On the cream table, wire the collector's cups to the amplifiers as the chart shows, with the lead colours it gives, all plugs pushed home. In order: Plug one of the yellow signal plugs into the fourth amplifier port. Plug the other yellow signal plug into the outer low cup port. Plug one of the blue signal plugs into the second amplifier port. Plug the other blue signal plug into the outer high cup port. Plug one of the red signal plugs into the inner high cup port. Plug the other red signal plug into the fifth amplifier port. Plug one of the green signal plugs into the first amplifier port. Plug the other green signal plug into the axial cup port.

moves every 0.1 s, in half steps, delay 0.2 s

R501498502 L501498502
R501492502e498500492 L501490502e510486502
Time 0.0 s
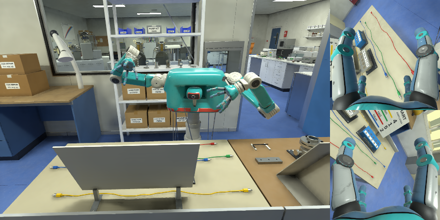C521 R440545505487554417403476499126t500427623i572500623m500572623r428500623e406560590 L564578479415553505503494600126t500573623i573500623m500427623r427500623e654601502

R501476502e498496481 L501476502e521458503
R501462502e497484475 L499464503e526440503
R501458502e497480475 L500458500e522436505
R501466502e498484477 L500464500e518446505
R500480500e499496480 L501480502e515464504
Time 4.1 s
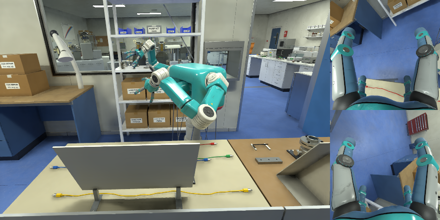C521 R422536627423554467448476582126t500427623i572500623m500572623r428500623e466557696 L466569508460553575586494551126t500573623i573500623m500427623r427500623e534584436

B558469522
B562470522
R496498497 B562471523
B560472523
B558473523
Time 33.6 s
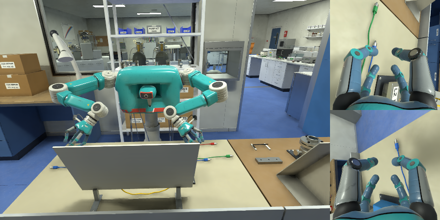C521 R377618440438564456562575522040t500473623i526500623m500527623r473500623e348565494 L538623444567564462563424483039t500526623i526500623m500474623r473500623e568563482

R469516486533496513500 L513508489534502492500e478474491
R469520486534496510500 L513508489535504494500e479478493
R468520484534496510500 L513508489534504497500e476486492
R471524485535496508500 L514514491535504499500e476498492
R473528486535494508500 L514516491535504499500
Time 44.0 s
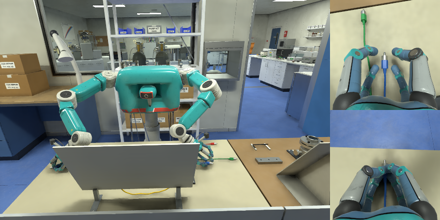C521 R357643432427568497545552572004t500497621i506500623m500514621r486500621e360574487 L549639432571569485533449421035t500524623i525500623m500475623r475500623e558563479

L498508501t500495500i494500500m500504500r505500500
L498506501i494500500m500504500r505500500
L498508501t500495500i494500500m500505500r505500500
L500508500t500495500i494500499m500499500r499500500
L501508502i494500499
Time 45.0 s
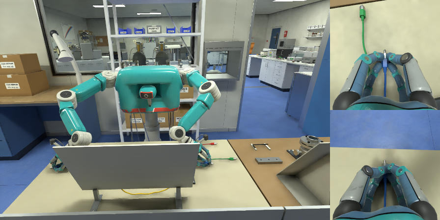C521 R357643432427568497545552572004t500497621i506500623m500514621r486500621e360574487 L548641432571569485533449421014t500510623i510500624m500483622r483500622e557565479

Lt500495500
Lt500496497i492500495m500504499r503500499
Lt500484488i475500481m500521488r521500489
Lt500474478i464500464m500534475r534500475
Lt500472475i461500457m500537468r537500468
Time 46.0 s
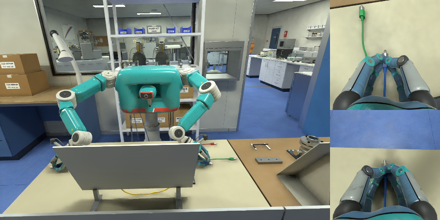C521 R357641432426568495545555570004t500497621i506500623m500514621r486500621e358573487 L548639432571568482533445423003t500503620i505500623m500486621r486500621e558563479

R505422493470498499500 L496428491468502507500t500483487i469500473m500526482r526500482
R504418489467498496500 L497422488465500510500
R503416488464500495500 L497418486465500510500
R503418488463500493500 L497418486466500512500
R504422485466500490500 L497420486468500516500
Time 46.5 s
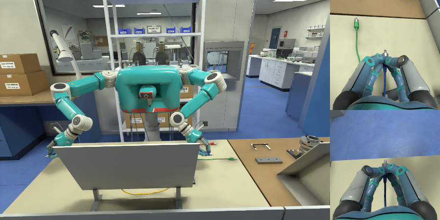C521 R359620429428564475546572552003t500497620i506500623m500514621r486500621e350562492 L546620428566564461537427442003t500503620i505500623m500486621r486500621e566551481

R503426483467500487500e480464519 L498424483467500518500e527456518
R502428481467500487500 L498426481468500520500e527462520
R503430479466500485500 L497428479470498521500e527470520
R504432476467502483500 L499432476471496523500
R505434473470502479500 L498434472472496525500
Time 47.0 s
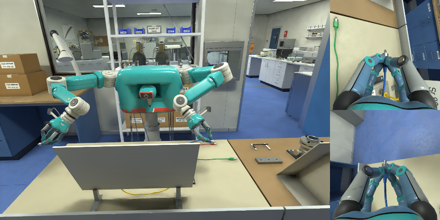C521 R360600422435561454555579527003t500497620i506500623m500514621r486500621e345554497 L545600423555560442551421466003t500503620i505500623m500486621r486500621e574540487

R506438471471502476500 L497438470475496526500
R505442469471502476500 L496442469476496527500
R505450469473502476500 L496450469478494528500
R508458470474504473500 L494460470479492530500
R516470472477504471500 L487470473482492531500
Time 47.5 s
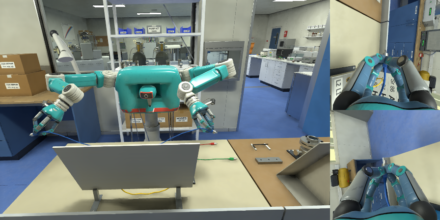C521 R361584413447558439572570504003t500497620i506500623m500514621r486500621e342550499 L544584414543558431572431487003t500503620i505500623m500486621r486500621e579536491

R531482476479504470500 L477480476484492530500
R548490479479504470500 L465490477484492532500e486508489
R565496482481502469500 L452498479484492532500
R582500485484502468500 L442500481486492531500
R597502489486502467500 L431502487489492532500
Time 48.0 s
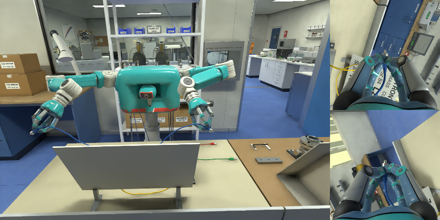C521 R372580406460558429588546488003t500497620i506500623m500514621r486500621e345553496 L535580406531558424589455503003t500503620i505500623m500486621r486500621e577539489

R604504494489502468500e541516465 L427504491492492533500
R603506501491502467500e542516467 L426506498493492532500
R605506511492500466500e541520469 L424508508493494532500
R603512521495500467500 L425512519495494531500
R599512530496500469500 L425512528497496530500e476558483
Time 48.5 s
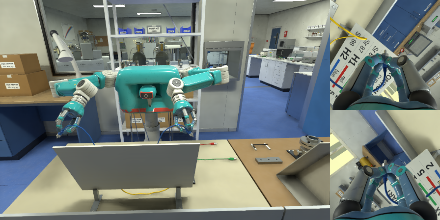C521 R401582404478560423598514483003t500497620i506500623m500514621r486500621e356558487 L515582404518560422598486512003t500503620i505500623m500486621r486500621e568545483

R596518538498500468500 L428518535500496531500e480598487
R589524541501498466500 L438526537501496530500t500481486i468500471m500528480r528500480e474616493
R580532537504498467500 L443532534502498532500e470620501
R567534528506498466500 L451534528505498533500t500483487i469500473m500526481r526500482e469612510
R555542522509498464500 L463540520508498534500e473600518
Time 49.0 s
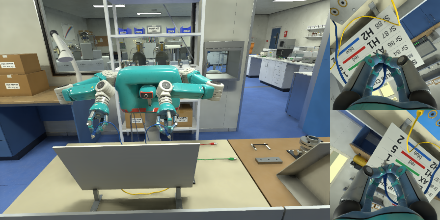C521 R427589413497564423597483482003t500497620i506500623m500514621r486500621e364566483 L496589413502564423598515516003t500503620i505500623m500486621r486500621e560570481

R540552514512498465500 L474550510509498533500e481590525
R529564504515498466500 L480558505511498532500e487580528
R520572499516498470500 L485566501512500530500e494568529
R513576498515498477500 L491570500512500525500
R509570500511498486500 L494564501509500518500
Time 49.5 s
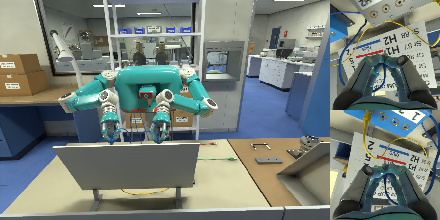C521 R438605415520570431587455479003t500497620i506500623m500514621r486500621e365580485 L488604415483569430588543521003t500503620i505500623m500486621r486500621e556594487

R504556500507500492500 L496554502507500510500
R501536502503500496500 L499534503
R501518502 L499518503501500502500
R501506502
hold
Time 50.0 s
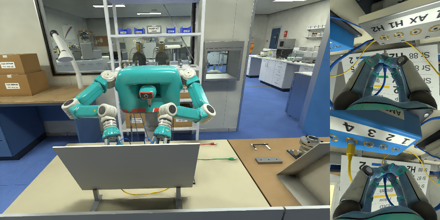C521 R439619415526572436583450477003t500497620i506500623m500514621r486500621e366587488 L487617415476571434584550523003t500503620i505500623m500486621r486500621e556601491

L501498502
hold
R498498501
R496504502498500501500 L499502503502500499500
R496510502 L499508503504500500500
R496516502497500504500 L499514503504500500500
R496520502 L501518502
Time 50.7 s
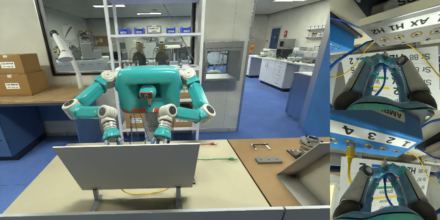C521 R439621415525572435584450477003t500497620i506500623m500514621r486500621e366588488 L487618415476572435584549524003t500503620i505500623m500486621r486500621e555601492

R498516501 L501516502
R499512503 L499510503
R501510502 L499508503
R501508502 L501508502
R499506503t500518486i469500472m500472480r528500479 L501508502
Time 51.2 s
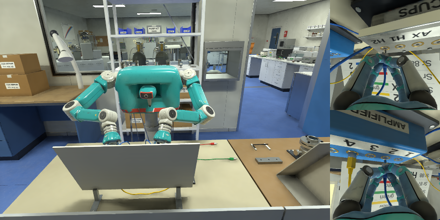C521 R438626415524572435584451478003t500497620i506500623m500514621r486500621e366591489 L487623415476573436584549525003t500503620i505500623m500486621r486500621e555603493

R500508500 L501508502t500481486i468500471m500528480r528500480
Rt500521483i466500467m500469476r531500475 Lt500479483i465500466m500531476r531500476
Rt500523480i464500462m500467471r534500471 Lt500477480i463500461m500534471r534500472
Rt500524479i463500460m500465470r535500469 Lt500476478i462500458m500535469r535500469
hold
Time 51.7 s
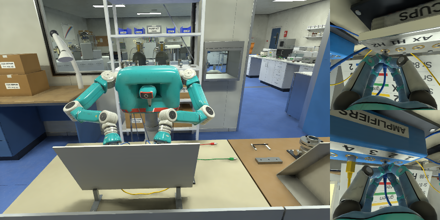C521 R438627415524571434584451478003t500497620i506500623m500514621r486500621e366591489 L487624415476572435584549524003t500503620i505500623m500486621r486500621e555604493

R500506500 L500508500
R500512500m500465469 L500514500
R500518500 L501520502
R500524500 L500524500
R500526500 L500526500504500500500
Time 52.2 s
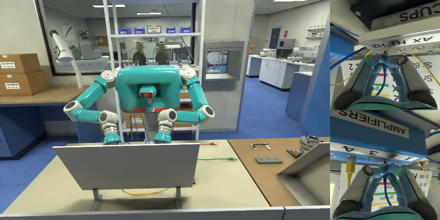C521 R438627415524571434584451478003t500498620i506500622m500514621r486500621e366592490 L487624416476572435583550524003t500503620i505500623m500486621r486500621e555604494

R499528498 L502528499
R499524498 L502522499
L500522500
R500518500 L500518500
R500508500 L500508500
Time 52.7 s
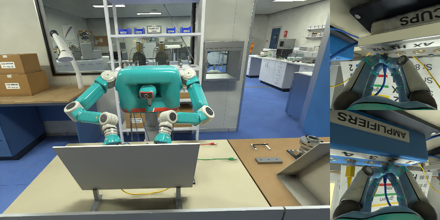C521 R438629415525570433584450479003t500498620i506500622m500514621r486500621e366593490 L487626416476571434583550524003t500503620i505500623m500486621r486500621e555605494

R500500500 L500500500
R500496500 L500496500
R500494500 L500494500
Rt500523480i464500462m500466471r534500471 Lt500477480i463500461m500534471r534500471
Rt500518486i469500472m500472479r528500479 Lt500482486i468500471m500528479r528500479
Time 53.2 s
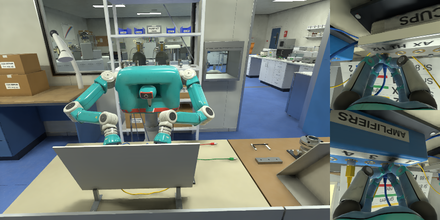C521 R438628415524572435584451478003t500498620i506500622m500514621r486500621e366592490 L487626415476573436583549525003t500503620i505500623m500486621r486500621e555604494

Rt500519485i468500470m500471478r529500477 Lt500483488i470500474m500526482r526500482
Rt500521482i465500465m500468473r532500473 Lt500481485i467500469m500529478r529500478
Rt500519484i467500468m500469476r531500475 Lt500482486i468500471m500528479r528500479
Rt500506493i481500483m500481487r519500487 L501498502t500495494i483500485m500516489r516500489
R501494502t500486502i507500498m500501499r499500499 L502496504t500514501i508500497m500498499r498500499
R499486507498500501500t500480503i520500501m500512502r488500502 L502488508499500498500t500523503i521500500m500488502r488500502
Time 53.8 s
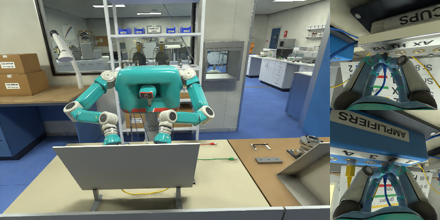C521 R438628415524572435584451478003t500498620i506500622m500514621r486500621e366592490 L487625415476573436584549525003t500503620i505500623m500486621r486500621e555604493

R495476513t500478504i520500502m500513502r486500502 L504476513m500486503r486500503
R493466523498500505500m500514502r485500502 L506464522498502496500m500486503r486500503
R486462531498498510500t500493501m500506501r493500501 L512460530497502490500m500494501r494500501
R482460536494498516500m500501500r498500500 L517456536496502482500m500499500r499500500
R476460538493496523500m500499500r501500500 L525458539495504476500t500501500
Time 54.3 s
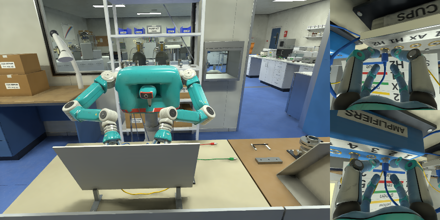C521 R437623419522572434586453479039t500474623i524500623m500527623r473500623e363589490 L488620419477573436585547524039t500525623i525500623m500473624r473500623e557603493

R474464539492496530500 L532464538494506470500
R471470536492496535500 L534468534492506466500r501500500
R470474530492496535500r501500500 L535474532494506465500
R470478530495496536500 L536476529495506462500e521466488
R471480527496496538500 L536480529495504462500
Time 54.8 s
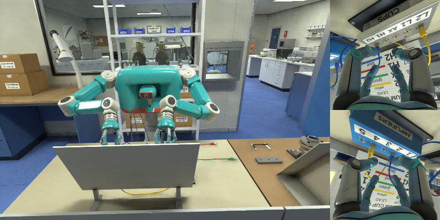C521 R430614428507571430596476485040t500473623i526500623m500527623r473500623e359581489 L497611428494573431595524517040t500527623i526500623m500473623r473500623e563597491

R471482527496496538500 L536482529498504463500
R470484530498496537500 L538484528500504462500
R468486531500498538500 L541484529500502462500
R466490530500498538500 L540488532502502463500
R467492532502498537500 L543492533507502463500e518458491
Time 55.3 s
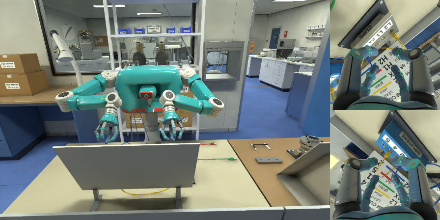C521 R421609436485567427599510490040t500473623i526500623m500527623r473500623e359574487 L508606436517568429599489513040t500527623i526500623m500473623r473500623e568589489

R466496534507500537500 L542496535509502463500e522432485
R464500535511500537500e505478493 L543498535509502464500e521408483
R464502535513500536500e505462491 L546502535515502466500e517402485
R462506536517500534500e505450491 L550504538518500469500e511412490
R460508537519500531500e505448493 L550508538521498470500e505432496
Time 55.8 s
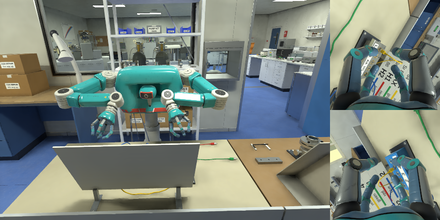C521 R411608445464563431589545494040t500473623i526500623m500527623r473500623e359567485 L521605445538563432589455509040t500527623i526500623m500473623r473500623e573569485

R462510536523500529500e506450495 L548510539524500471500e504446498
R462512536526500527500e508452494 L547512537527500474500e511462504
R462514536528500526500e507454497 L546514535529500477500e509470505
R463516534531500523500e508454498 L544516536532502480500e509464505
R463516534532500520500e507458501 L544516536534502483500e507456505
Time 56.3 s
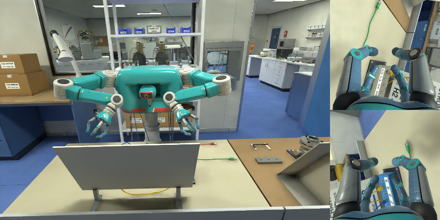C521 R400612455446563444573568507040t500473623i526500623m500527623r473500623e361553484 L535609455556563446573432496040t500527623i526500623m500473623r473500623e575555485

R465516533533500517500e507458501 L543516533535502485500e505456506
R467518532534498515500e510460502 L543518533535502485500e505464506
R467520529536498514500e510462502 L542520531535502490500e508472507
R467524529537498511500e507472501 L541522529536502492500e509478509
R469524528536496509500e499490503 L539526530536504492500e511492508
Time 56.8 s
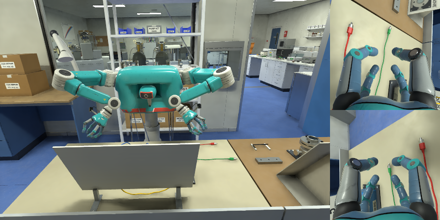C521 R390618465436568464560574531040t500473623i526500623m500527623r473500623e363542484 L548615465566567466561426471040t500527623i526500623m500473623r473500623e577545488

R469528528537496509500 L536530529537504493500
R468534526537496507500 L538534528538504495500
R470538526537496507500 L537536526536506496500
R474540524534494506500 L535540525534506497500
R477538522530494503500 L530538521530504499500
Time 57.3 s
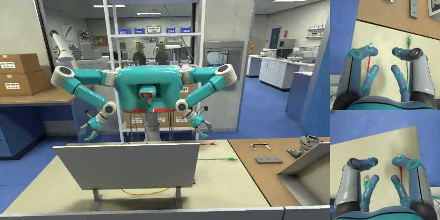C521 R381626473431571486553562557040t500473623i526500623m500527623r473500623e361543485 L559624473570571488554437444040t500527623i526500623m500473623r473500623e582546490

R483528515521496503500 L521530516521504498500
R489516510512498501500 L512518510513502500500
R496506506504500500500 L505506506506502499500
hold
R501496502500500500500
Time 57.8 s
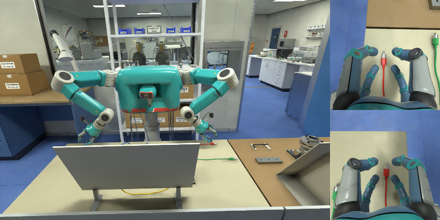C521 R376634477430571498549550571040t500473623i526500623m500527623r473500623e360548485 L565632477570571501551450430040t500527623i526500623m500473623r473500623e583550491

hold
R500500500 L500500500
R498510501500502500500 L503510501
R496520502 L504522505
R496524502500502500500 L504528505
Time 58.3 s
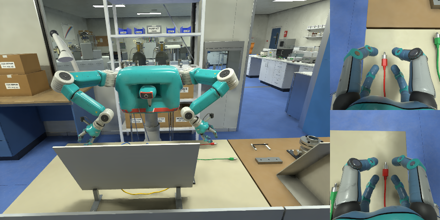C521 R376635477430571499549550571040t500473623i526500623m500527623r473500623e361549485 L565633477571571501551450430040t500527623i526500623m500473623r473500623e583551490

R496522502500502500500 L504526503498502501500
R498516501 L503518501
R501510502 L501508502
hold
hold
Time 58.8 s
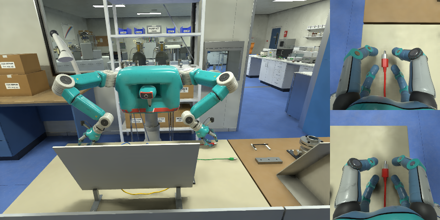C521 R376641477430571500550550571040t500473623i526500623m500527623r473500623e362553484 L566639477571571500550450430040t500527623i526500623m500473623r473500623e583555490

L499498503
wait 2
R498498501t500503500i497500500m500498500r502500500 L501500502t500497500i498500500m500503500r503500500
Rt500506500i495500500m500496500r504500500 L503500501t500495500i496500500m500506500r505500500
R499502503i495500500m500496500r504500500 L503504501t500495500i496500500r505500500
R499506503t500506500i495500500m500496500r504500500 L501506502t500495500i496500500m500506500r505500500
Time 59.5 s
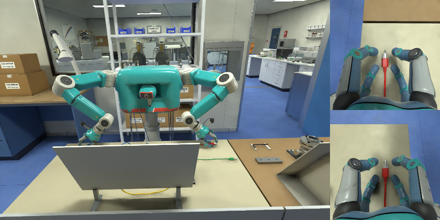C521 R376642477430571500550550571036t500476623i525500623m500525623r475500623e361553484 L566640477571571500550450430036t500524623i525500623m500475623r475500623e583556490

R498506501t500506500i495500500m500496500r504500500 L499506503t500495500i496500500m500505500r505500500
R498508501t500506500i495500500m500497501r504500501 L501508502t500495500i496500500m500505500r504500500
R498508501t500506500i495500500m500497501r503500501 L501508502t500495500i496500500m500502500r501500500e494504496
R501508502t500506500i495500500m500503501r497500501 L501508502t500495500i495500500m500498500r498500500e494504496
Rt500506500i495500500 Lt500495500i495500500r497500501e496502497
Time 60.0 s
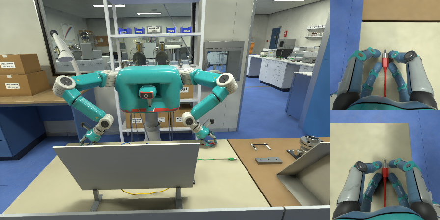C521 R375643477430571500550550571019t500485624i518500623m500517622r482500622e362554483 L566641477571571500550449430020t500517623i520500623m500483623r483500622e582556489

Rt500506500i494500500r496500501 Lt500495500i495500500
Rt500506500i494500500 Lt500495500i495500500
Rt500506500i494500500 Lt500495500i495500500
Ri494500500 Lt500495500i495500500
Rt500500499i494500500 Lt500495500i495500500
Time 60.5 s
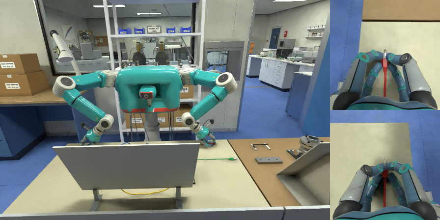C521 R375643477429571500550550570011t500493624i511500624m500517621r483500622e362554483 L566641477571571499550449430013t500509623i513500623m500483622r483500622e582556489

Ri493500499 Lt500499500i495500500
Rt500515491i481500488m500487494r514500494 Lt500500499i495500499
Rt500526482i468500472m500473483r528500482 Li494500499
Rt500532473i461500456m500463469r538500468 Lt500497499i497500499m500498501r498500501
R500502500t500528477i464500462m500468475r532500474 Lt500485492i481500488m500515493r515500493
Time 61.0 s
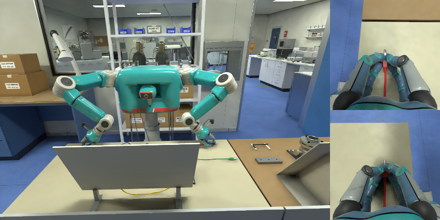C521 R375643477429571500550550570006t500496623i507500624m500516621r485500621e362554483 L566641477571571499550449430011t500508623i508500624m500483622r483500622e582556489

R502492499497500499500t500526478i465500465m500470477r531500476 L498494501497500499500t500475482i468500471m500529480r530500480
R504474498492500502500t500527478i465500464m500469476r532500475 L496480497492500497500t500470473i461500458m500537468r538500468
R505448493482500504500t500526479i466500467m500470477r530500476e503464501 L496456491484500494500t500473476i464500461m500534471r534500471
R506428486474500506500t500522483i471500474m500475483r525500482 L493438486475500494500t500479483i468500471m500529479r528500479
R506416475469498504500 L495424476470502497500t500483487i471500475m500526482r525500482
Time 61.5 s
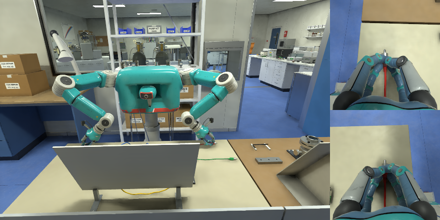C521 R376638476428569495549556567004t500497622i506500623m500514620r486500621e362550484 L566637476572569495549444433003t500502620i506500622m500485621r486500621e582553489

R506412466465498501500 L497416466466502499500
R504410458463500498500 L497410457462502500500
R504412454462500496500t500522484 L496412451464502504500
R503416447463498493500 L497416448465502506500
R505420442464498491500 L498420441464502508500e511456523
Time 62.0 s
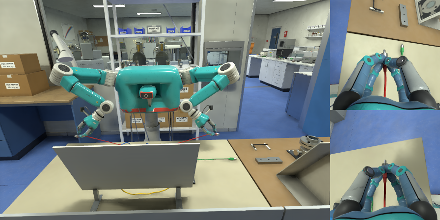C521 R377614465428564472549575545004t500497622i506500623m500514621r486500621e359536488 L564614465571564472549426454003t500502620i506500622m500485621r486500621e585540494

R505426433465498488500 L498426432466502512500
R505432427469498486500 L497430426469502513500
R505436418472500484500e493474517 L498436419472502516500
R504440411474500484500e498482510 L499442411473502518500
R504444407474498484500e500490504 L499446407473502518500
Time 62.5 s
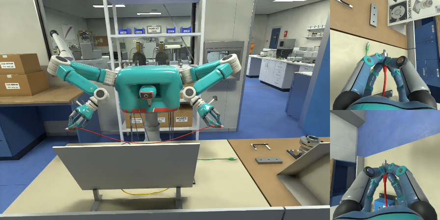C521 R379595444436560453558579522004t500497622i506500623m500514621r486500621e355527495 L563595445563561452558422477003t500502620i506500622m500485621r486500621e588531499

R505450409476498483500t500523482i469500472m500473481r527500481e504494500 L499452407476502518500t500480484i468500470m500530477r528500478
R507456410477498480500t500525479i466500467m500470477r530500477 L497456411476502520500t500478481i465500465m500533473r531500474
R507462414478498477500t500528476i464500462m500467473r533500472 L497462417477502522500t500476478i463500460m500535469r534500470
R508470425476498474500t500529474i463500459m500466470r534500470 L491470427477504527500e497506495
R512476437477498471500 L486478438478504528500e498504496
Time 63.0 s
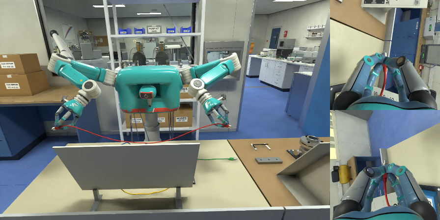C521 R380582418447559439571570505004t500497622i506500623m500515621r486500621e356526494 L562582419551559438572431493003t500502620i506500622m500485621r486500621e587531499

R518484454479498470500 L476486454479504530500
R524492466481498469500t500527477i465500464m500468474r532500474 L464492466481504534500t500478481i465500465m500533472r532500473
R529498477484498468500t500522483i470500474m500474482r526500482 L448496476483506535500t500483486i470500474m500527480r526500481
R531500485486498467500i471500475m500475483r525500483 L434500483485506534500t500483487i471500475m500526481r525500482
R535502490488496466500 L423502488490504534500
